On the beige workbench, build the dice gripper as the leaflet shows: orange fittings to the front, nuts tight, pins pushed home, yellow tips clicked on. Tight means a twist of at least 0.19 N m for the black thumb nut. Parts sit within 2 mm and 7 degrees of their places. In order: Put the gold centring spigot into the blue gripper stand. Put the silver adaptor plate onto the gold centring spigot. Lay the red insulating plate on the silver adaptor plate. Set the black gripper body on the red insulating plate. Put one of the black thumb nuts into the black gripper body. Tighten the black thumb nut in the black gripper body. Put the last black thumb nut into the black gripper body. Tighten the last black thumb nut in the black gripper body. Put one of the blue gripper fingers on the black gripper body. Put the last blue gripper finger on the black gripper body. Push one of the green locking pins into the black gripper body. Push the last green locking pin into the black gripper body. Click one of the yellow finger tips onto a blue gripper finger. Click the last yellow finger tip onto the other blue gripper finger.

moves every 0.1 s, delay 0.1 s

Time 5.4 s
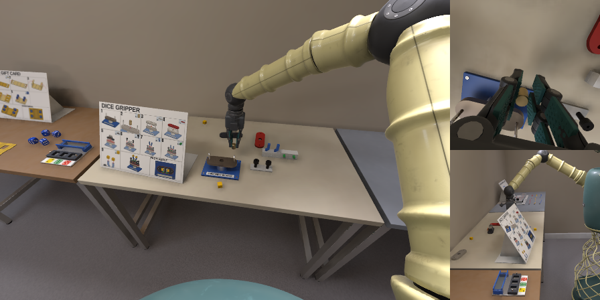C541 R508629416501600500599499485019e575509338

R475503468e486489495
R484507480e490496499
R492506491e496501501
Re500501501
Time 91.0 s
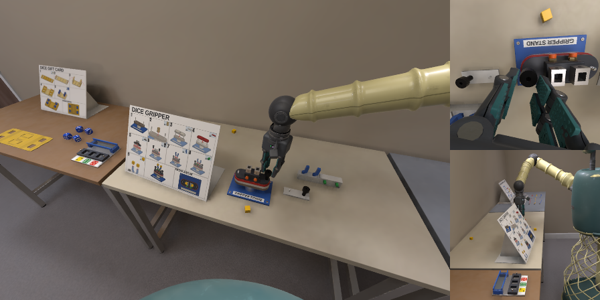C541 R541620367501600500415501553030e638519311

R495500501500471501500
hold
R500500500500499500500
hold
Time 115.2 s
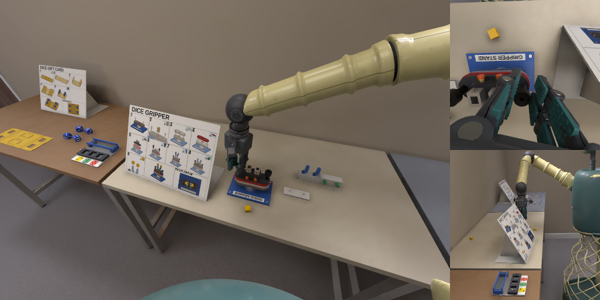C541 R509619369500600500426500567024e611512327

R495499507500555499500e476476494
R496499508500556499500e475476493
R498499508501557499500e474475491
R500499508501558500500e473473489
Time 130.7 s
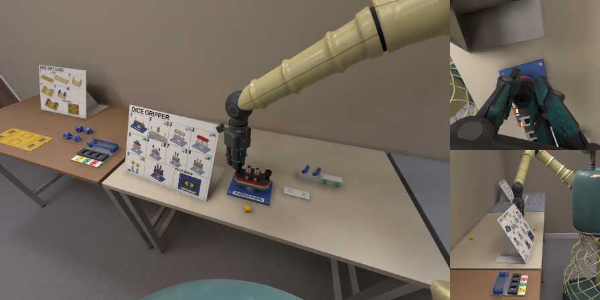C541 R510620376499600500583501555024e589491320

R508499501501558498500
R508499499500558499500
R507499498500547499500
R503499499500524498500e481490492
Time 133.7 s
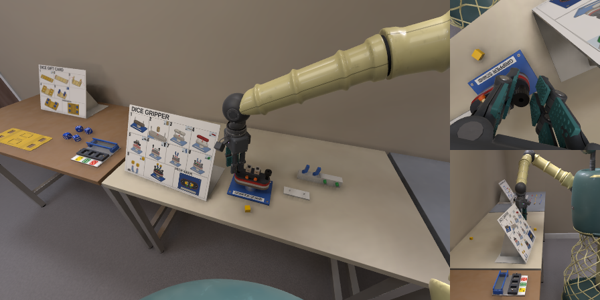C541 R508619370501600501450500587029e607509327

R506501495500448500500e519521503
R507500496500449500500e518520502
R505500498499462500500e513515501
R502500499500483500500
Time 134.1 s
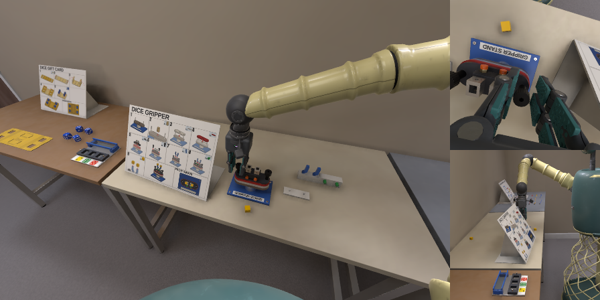C541 R511620368500600501403500525029e616518328

R500500500500496500500
hold
R500500500500501500491
R498500501500514500500
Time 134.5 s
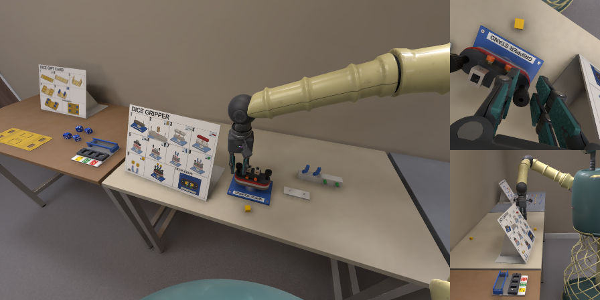C541 R512619368500600500400500510029e618520328

R495500501500534500500e488487500
R493500503500548500500e484482499
R493500504500553500500e482479497
R494500505500553499500e480479497
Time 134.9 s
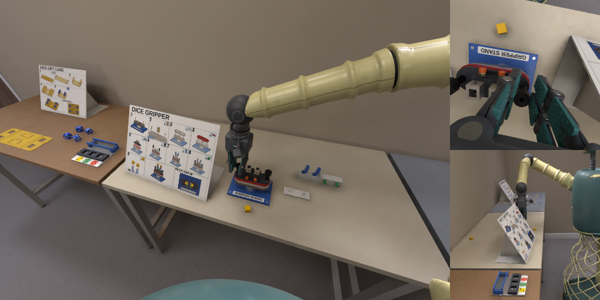C541 R510620368500600500414500551024e613515328

R495500507500554499500e479478496
R497499508500556500500e478477494
R498499508501556500500e478476493
R500499508501556499500e476475492
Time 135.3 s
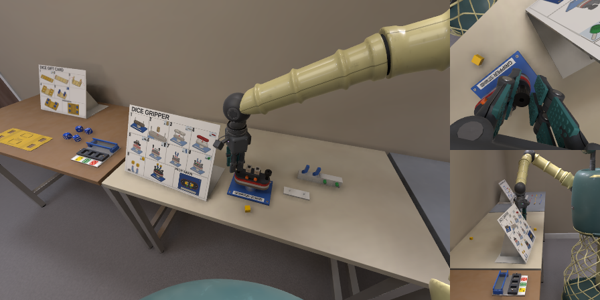C541 R508620371500600500480500598024e605506326

R502499508501557499500e474474490
R503499507501557499500e473473488
R505499506500558499500e471473487
R507499505500559499500e469473486
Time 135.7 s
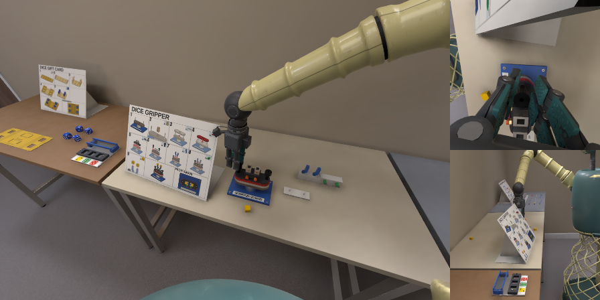C541 R509620375500600500561500579024e595496322

R507499503500559498500e466472484
R508499501500558498500e463472483
R508499500500558498500e462474482
R507499498500556499500e462476482
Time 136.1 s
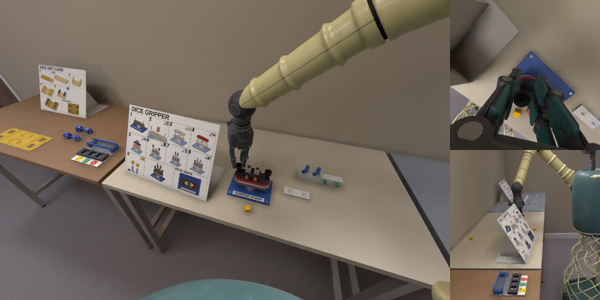C541 R512620376500600500600500502024e581484316

R505499498500536499500e473484488
R501498499500513499500e487493495
R500498500500502499500
hold
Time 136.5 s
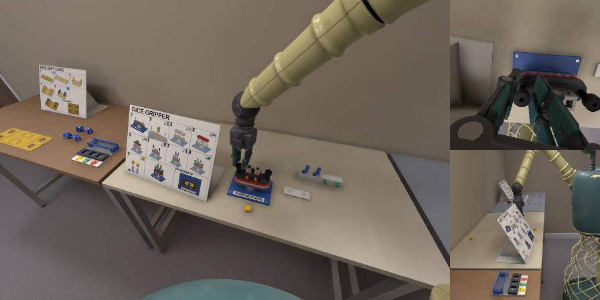C541 R515620376500600500587500450024e571478311

R500499500500500500510
R500499500500500500506
hold
hold
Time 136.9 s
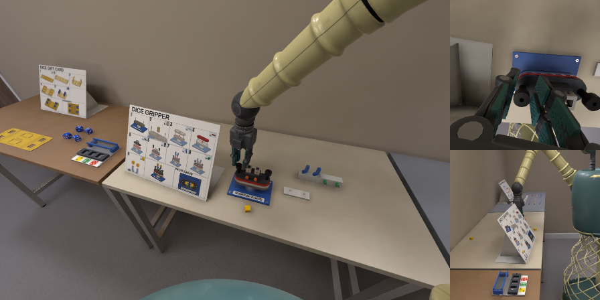C541 R514620376500600501586500449031e570477310

R499499500500497500500
R496500501500477500500e517510508
R493500502500454500500e532520516
R492501502499444500500e536525519
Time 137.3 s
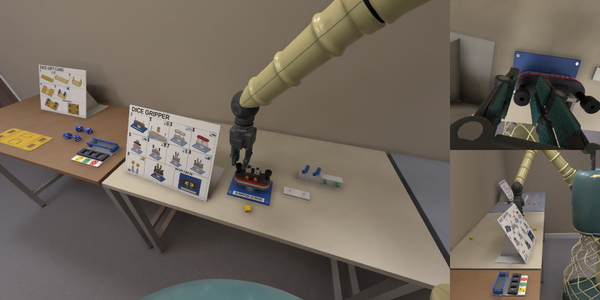C541 R513619376501600501596500472030e578481314

R491501500500442500500e535526518
R490500497500441500500e533527516
R492500495500441500500e530526515
R494500494500442500500e528526514
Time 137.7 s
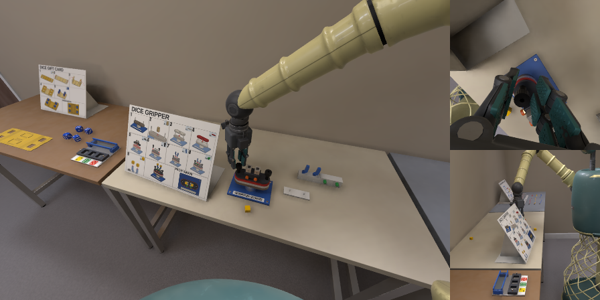C541 R510619376501600501588499547030e588490319

R495500493499442501500e527526512
R496500492499443501500e525526510
R498501492500443500500e523525509
R500501492500444500500e522524508
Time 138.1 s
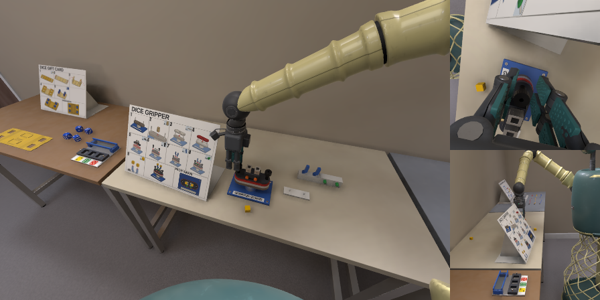C541 R508619373500600500520500598030e600501325

R502500492500445500500e522523506
R504500492500445500500e522522505
R505500493500446500500e521522504
R506500495499447500500e519521503
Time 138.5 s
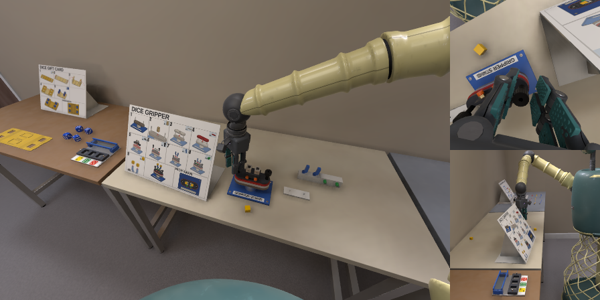C541 R509619369501600501440500580030e609511328

R507501496499448500500e518520502
R506501497500455500500e515517501
R503500499500475500500
hold
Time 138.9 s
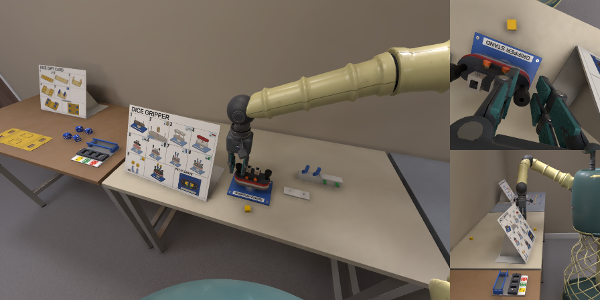C541 R511620368501600501401500517030e617520328

hold
hold
R497500500500521500488
R494500502500543500500e487484499
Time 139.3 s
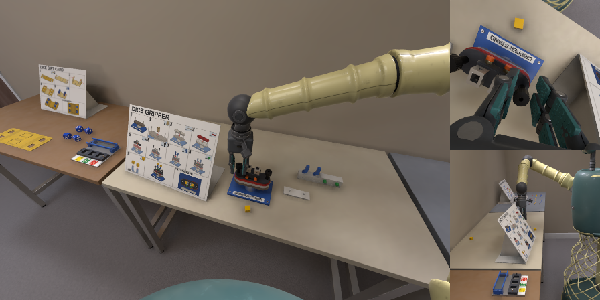C541 R512620368501600500401501511030e617520329

R492499503500551500500e484482498
R493499504500553500500e483480497
R494499506500554500500e481479496
R496500507501555500500e480477495
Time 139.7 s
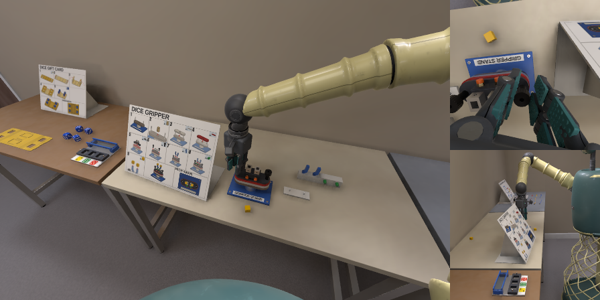C541 R509620369500600500432500573024e611513328

R497500507501556499500e479477494
R499500508500556499500e478476493
R501500508500556500500e477475491
R502500508501557499500e476474490
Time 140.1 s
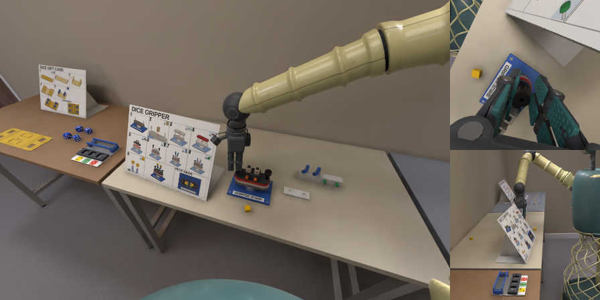C541 R508620372500600500509500600024e602503325

R504500507501558499500e473474489
R506500506501558499500e472472486
R507500504501558499500e469472485
R508500503500559498500e466472484
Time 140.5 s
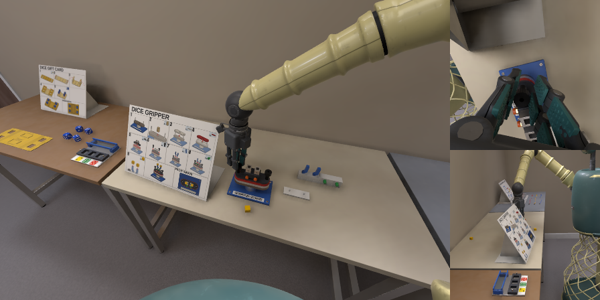C541 R510620375499600500582501557024e592493321

R508500501500559498500e463472483
R508500499500558498500e460473482
R507499498500549498500e463478484
R503499499500527498500e478488491
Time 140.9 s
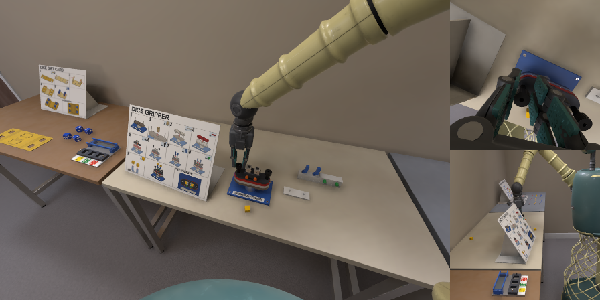C541 R513620376499600500596501472024e578482314

hold
R500499500
hold
R500499500500499500510
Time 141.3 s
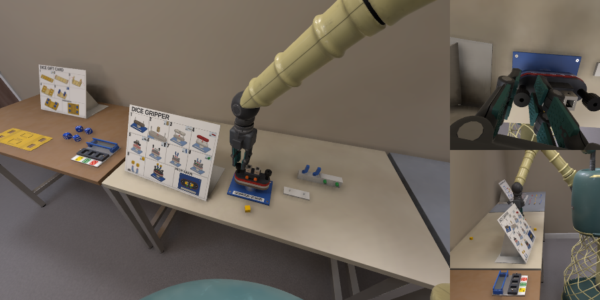C541 R514620376500600501586500450024e572478311

R500499500500499500505
hold
R500500500
R498500501500491500500
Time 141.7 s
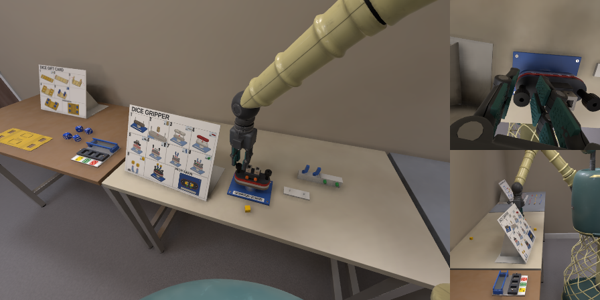C541 R514620376500600501587500450029e573479311

R495500501500468500500
R492500501500449500500e531521516
R491500501500442500500e536526519
R491501499500442500500e533527518
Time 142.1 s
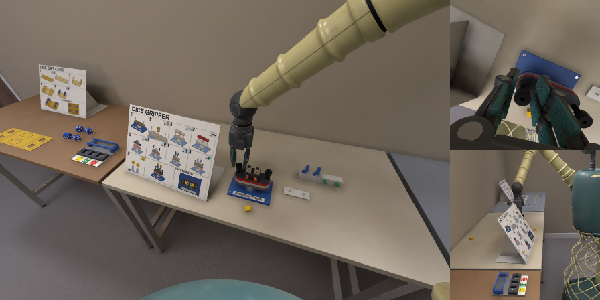C541 R512620376500600501600500491029e580483315

R491500497500442500500e530527516
R492500495500442500500e528527514
R494500493499441500500e527527513
R496501492499442500500e525526511
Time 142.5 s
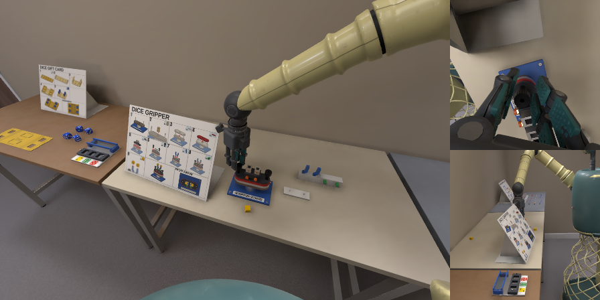C541 R509620375501600501570499571029e594495322

R497500492500443501500e524524509
R499500492500444501500e523524508
R501500492500444500500e521523507
R503501492500444500500e521523505
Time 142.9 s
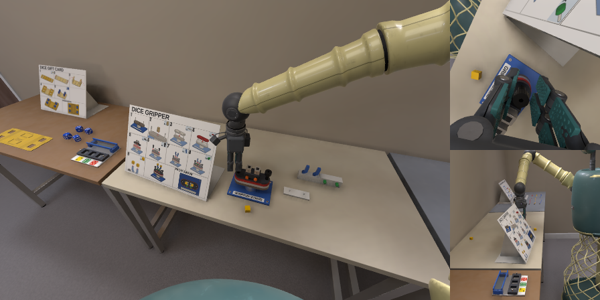C541 R508620372500600501490499600029e604506326

R504500493500446500500e520522504
R505499494499447500500e519521503
R506500495499448500500e518521503
R507501496500449500500e517520502
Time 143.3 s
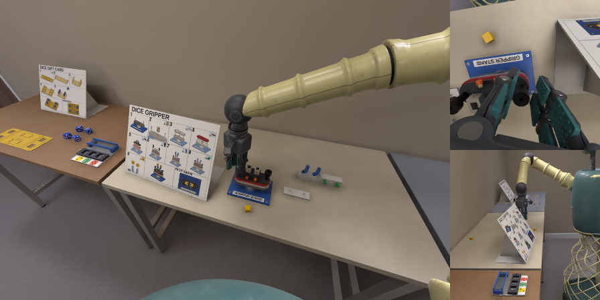C541 R509620369501600501420500560029e613515328

R505500498500462500500e513514501
R502500499500483500500
hold
hold
